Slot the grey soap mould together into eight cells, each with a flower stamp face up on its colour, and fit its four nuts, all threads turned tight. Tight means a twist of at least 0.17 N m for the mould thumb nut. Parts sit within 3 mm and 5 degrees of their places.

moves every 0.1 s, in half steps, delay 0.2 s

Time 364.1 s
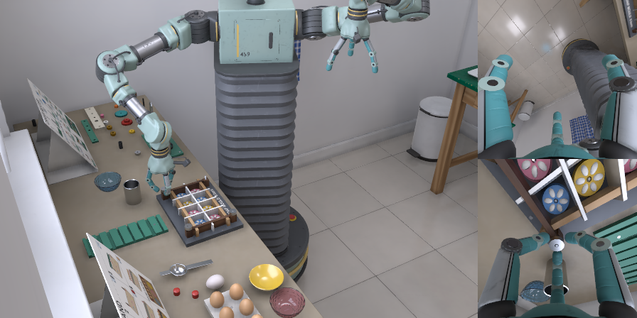C535 R430786619499600500457500410030t500477647i520511646m480512647e389684657 L589675642500600500408500461142t500582647i571459647m429459647e643640680

R500498503500404500500
R501496501500452500500
hold
R500498503
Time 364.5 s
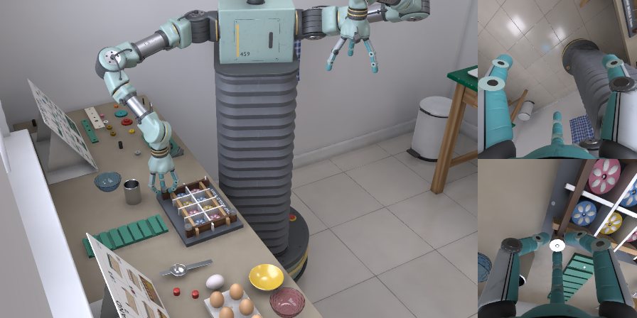C535 R430786619500600500536500407030t500477647i520511646m480512647e391680654 L589675642500600500408500461142t500582647i571459647m429459647e643640680

hold
hold
hold
R501496501500504500500t500505500i497499501m504497500
R501496501501508501500
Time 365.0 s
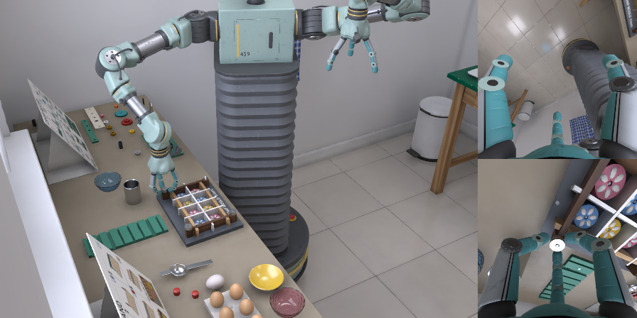C535 R430786619500600500542500409030t500477647i520511646m480512647e391680654 L589675642500600500408500461142t500582647i571459647m429459647e643640680

R500496503501518501500t500505500i496498500m504498500
R500498503500534500500t500501500i495497500m505498500
R500498503500572500500t500499500i495497500m505498500
R501498501500608500500t500501500i499500500m501499500
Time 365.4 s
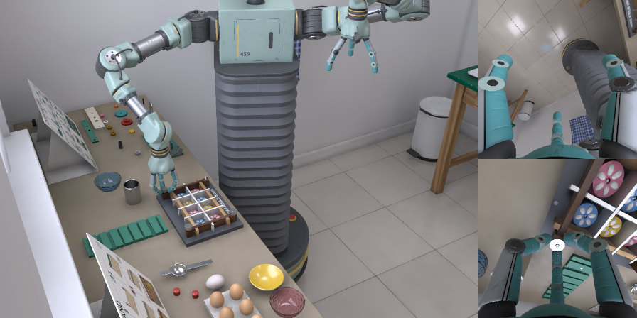C535 R430786619499600500535501406023t500481647i517510647m484509647e391680654 L589675642500600500408500461142t500582647i571459647m429459647e643640680

R500498503500636500500t500506498i495498497m505496497
R500498503499644501500t500511496i490496494m509493494
R500498503499646501500t500512495i487494493m512491493
R501498501499646501500m512491493
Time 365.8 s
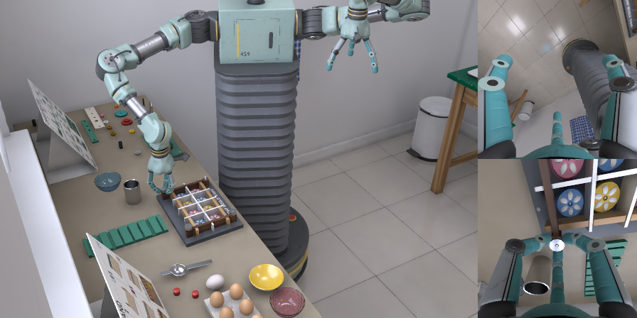C535 R431786619500600501471501404021t500481647i517508647m485510647e390683656 L589675642500600500408500461142t500582647i571459647m429459647e643640680

R500496500497646500500
R500496500497646500500
R500496500497646500500m512491493e495522513
R500496503500646500500
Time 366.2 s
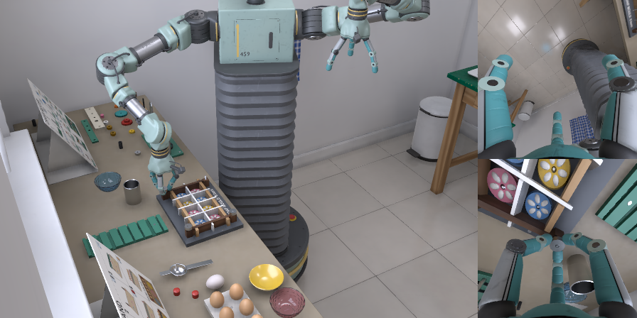C535 R431786619499600501407500463020t500482647i515509646m485509647e388688659 L589675642500600500408500461142t500582647i571459647m429459647e643640680

R500496500500646500500
R501496501500646500500
R501496501499646501500
R501496501499646501500e500518508
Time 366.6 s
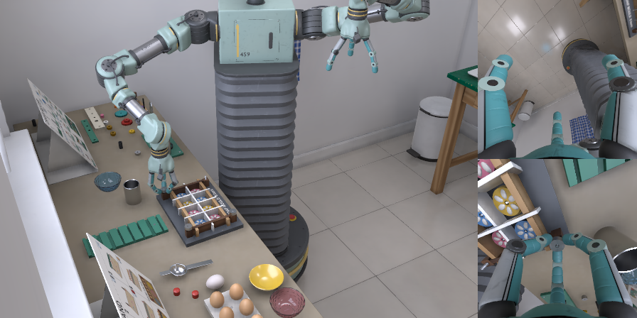C535 R431786619500600501413499549019t500482647i515509646m485509647e387692662 L589675642500600500408500461142t500582647i571459647m429459647e643640680

R500496500499646501500
R500496500499646501500
R500496500499646501500
R500496503499646501500
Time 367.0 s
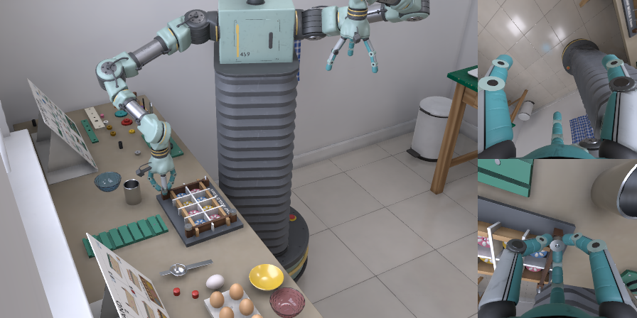C535 R431786619500600501484499599019t500482647i515509646m485509647e386695664 L589674642500600500408500461142t500582647i571459647m429459647e643640680

R500496503500646500500
R499496501500646500500
R500496500500646500500
R500496500499646501500
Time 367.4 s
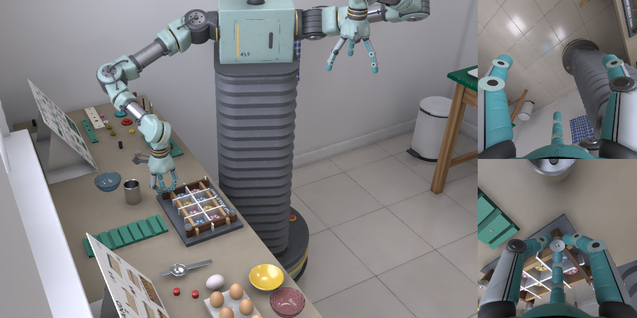C535 R431786619500600501567500574019t500482647i515509646m485509647e386700667 L589675642500600500408500461142t500582647i571459647m429459647e643640680

R501496501499646501500m512489492e505522509
R500496503499646501500
R499496501499646501500
R499496501500638500500
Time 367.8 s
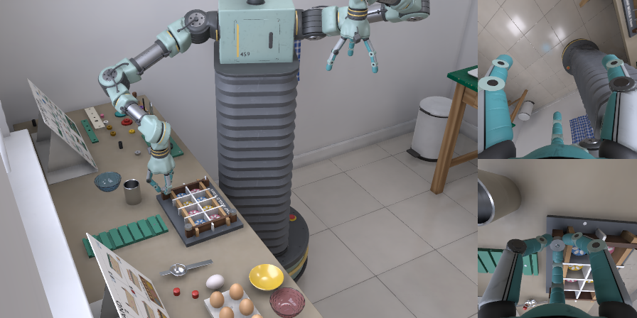C535 R431786619500600500600500494019t500482647i516509646m485509646e387705670 L589675642500600500408500461142t500582647i571459647m429459647e643640680

R499496501500598500500
hold
Rm511490493
hold
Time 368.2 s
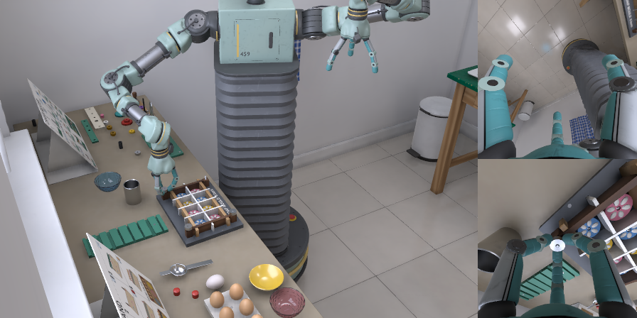C535 R431786619500600501569501428019t500482647i516509646m485509646e387709672 L589675642500600500408500461142t500582647i571459647m429459647e643640680

hold
R500496503500484500500t500505498i494497497m506495497
R500496503500462500500t500500501i499500500m501500500
R499496501500422500500t500498500i501501500m499501500
R500496500500386500500t500497500i503501500m498502500
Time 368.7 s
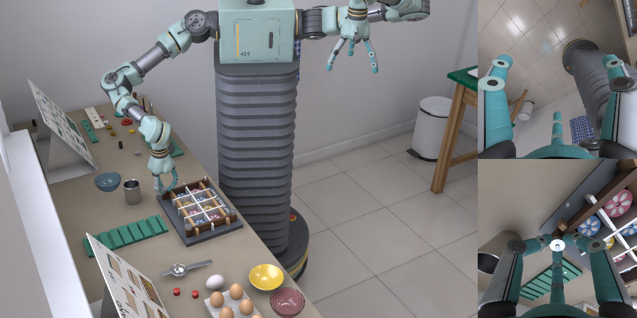C535 R431786619500600501568501427020t500482647i516509646m485509646e388709672 L589675642500600500408500461142t500582647i571459647m429459647e643640680

R500498503500362500500t500496499i504501499m497502499
R500498503500356500500m497502500
R500498503500354500500i502500500
R501496501501354499500
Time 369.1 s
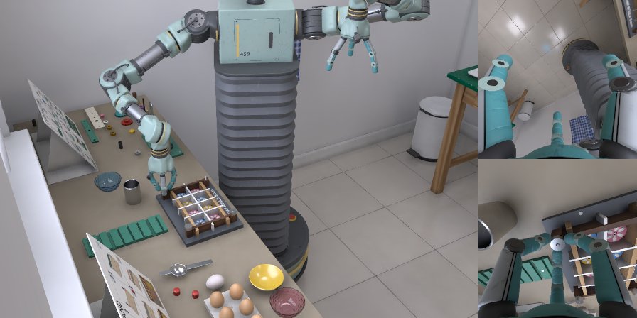C535 R431786619499600500598501478026t500479647i518511647m483510647e387706670 L589675642500600500408500461142t500582647i571459647m429459647e643640680

R500496503501354499500e499468479
R500496503500354500500m499500500
R500498503500354500500
R503498503500354500500
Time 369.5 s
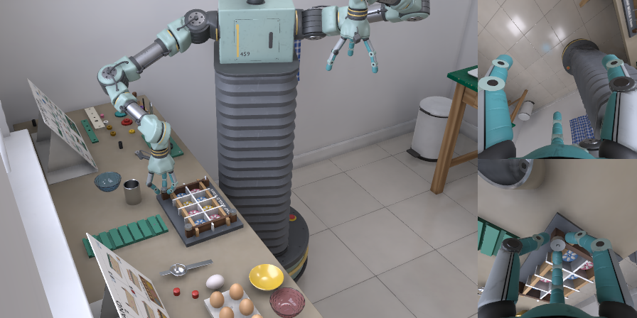C535 R430786619500600501578500563030t500477647i520511647m481511647e386701668 L589675642500600500408500461142t500582647i571459647m429459647e643640680

R501498501500354500500
R501496501500354500500
R501496501500354500500
R500496503501354499500
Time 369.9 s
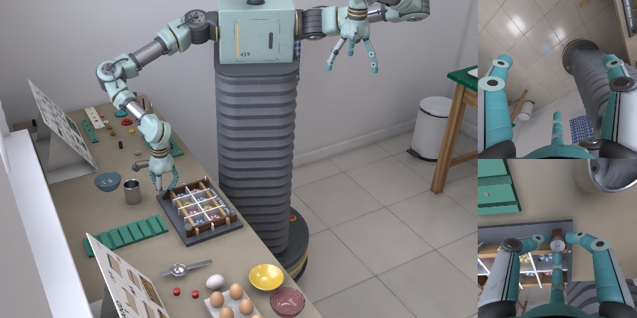C535 R430786619499600500500500600030t500477647i520511647m480511647e386696665 L589675642500600500408500461142t500582647i571459647m429459647e643640680

R500498503501354499500
R500498503500354500500
R501498501500354500500e509474478
R501498501500354500500
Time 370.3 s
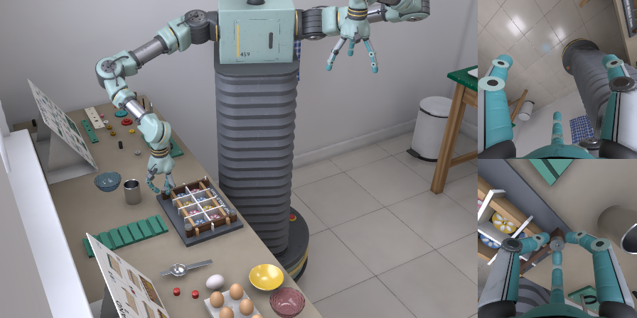C535 R430786619500600500422500562030t500477647i520511647m480511647e387693663 L589675642500600500408500461142t500582647i571459647m429459647e643640680

R500496500500354500500
R500496503500356500500
R500496503500354500500
R500498503500354500500
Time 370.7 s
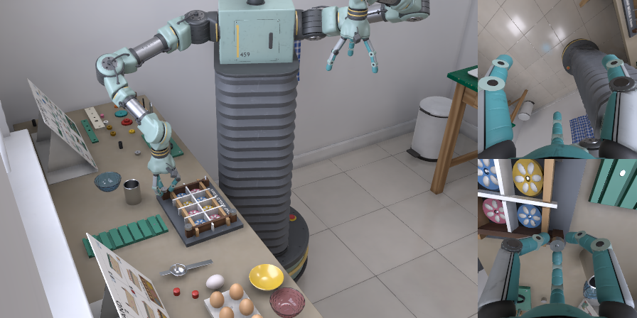C535 R431786619500600500403500477030t500477647i520511647m480511647e388688660 L589675642500600500408500461142t500582647i571459647m429459647e643640680

R500498503500354500500
R501498501500354500500
R501498501501354501500
R500498500501362501500e518474475
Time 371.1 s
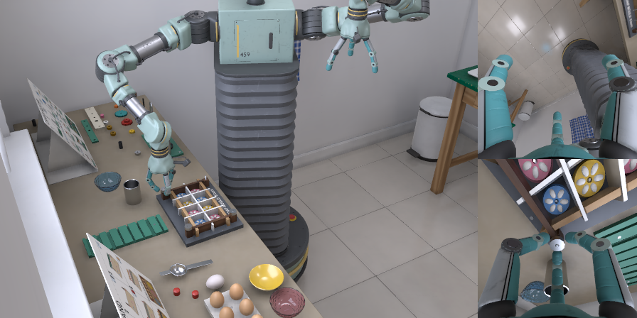C535 R430786619500600500457500410030t500477647i520511647m480511647e389684657 L589675642500600500408500461142t500582647i571459647m429459647e643640680

R499496501500404500500
R500496503500452500500
hold
hold
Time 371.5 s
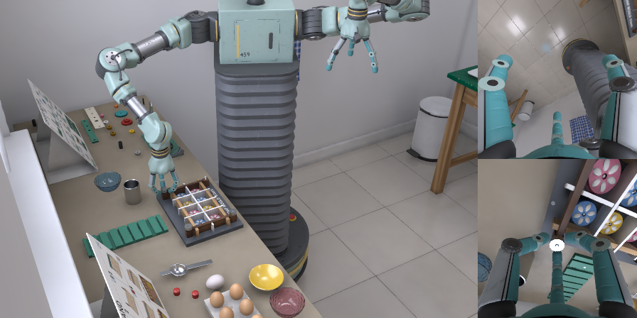C535 R431786619499600500536500407030t500477647i520511647m480511647e391680654 L589675642500600500408500461142t500582647i571459647m429459647e643640680

hold
R501498501500504500500t500504500i496498500m504498500
R501498501501508499500t500505500
R500498503501518499500t500505500i495498500m504498500
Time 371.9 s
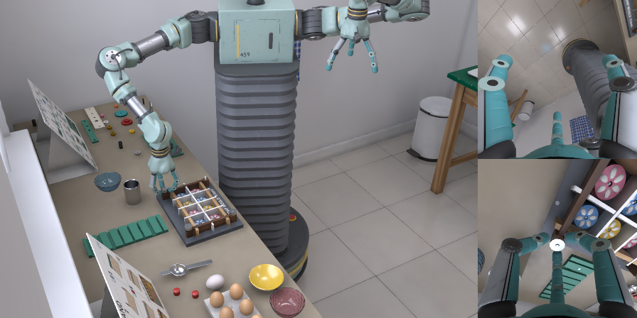C535 R430786619499600500541500409030t500477647i520511647m480511647e391680654 L589675642500600500408500461142t500582647i571459647m429459647e643640680

R499498501500534500500i495498500m505498500
R499498501500572500500t500500499i496497500m505497500
R500498503500610500500t500503499i497498499m503498499
R500498503500636500500t500507497i492496496m506495496
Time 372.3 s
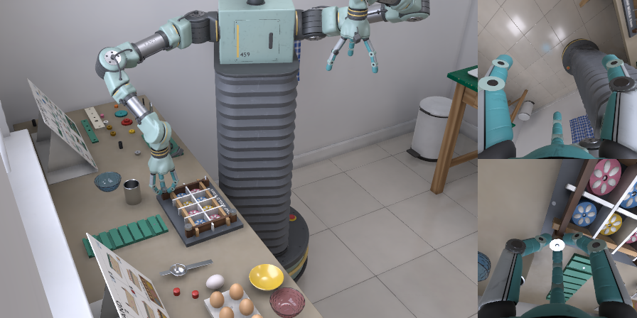C535 R430786619500600500528501404022t500481647i516509647m484510647e391680654 L589675642500600500408500461142t500582647i571459647m429459647e643640680

R500498503500644500500t500512495i488495493m510493493
R500498503499646501500i487494493m511492493
R500496503499646501500
R501496501499646501500
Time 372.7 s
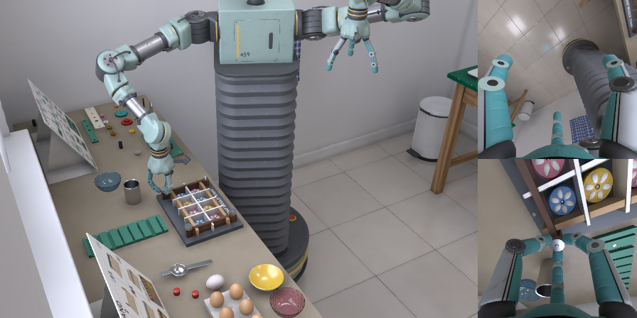C535 R431786619500600501450501413019t500482646i515508646m485509646e389684657 L589675642500600500408500461142t500582647i571459647m429459647e643640680

R501496501500646500500e497522511
R501496501500646500500m511492494
R499496501500646500500
R500496503500646500500
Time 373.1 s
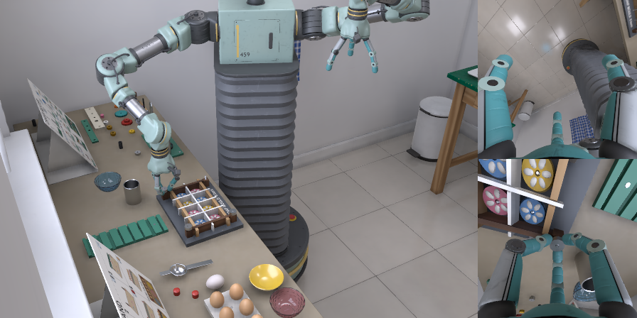C535 R431786619500600501401500485019t500482646i515509646m485509646e387689660 L589674642500600500408500461142t500582647i571459647m429459647e643640680

R501496501499646501500
R501496501499646501500e500518508
R500496500499646501500
R500496500500646500500
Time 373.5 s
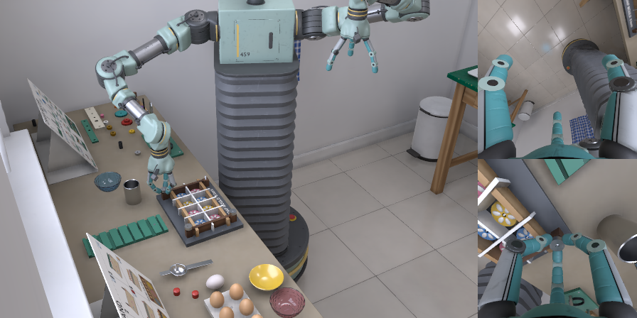C535 R431786619500600500426500567019t500482646i515509646m485509646e387693663 L589675642500600500408500461142t500582647i571459647m429459647e643640680

R500496500500646500500
R501496501500646500500
R501496501500646500500
R500496500500646500500t500509496m511490493
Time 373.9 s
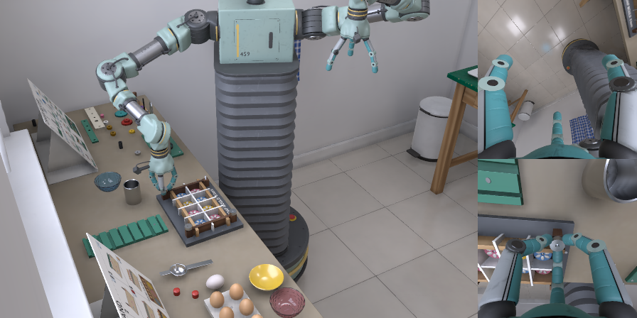C535 R431786619500600501507499600019t500483646i515509646m485510647e386696665 L589675642500600500408500461142t500582647i571459647m429459647e643640680

R499496501500646500500
R499496501499646501500e503520509
R500496503499642501500i486496493m509488493
R500496500500614500500i485499493m507485493
